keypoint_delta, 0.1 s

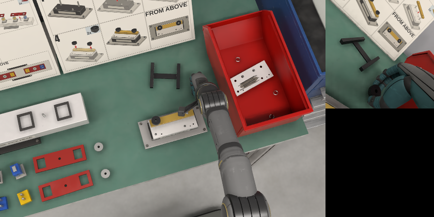R 110 1246 444, 0 100 0, -12 0 99, 19, tips 13 21 104, 20 53 105, 5 53 105. Base. Camera 1264, 1 95 30, 100 -1 0

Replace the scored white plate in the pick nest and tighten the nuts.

R500500500498500516502500484t502519494i499491497m500492497 B500500500
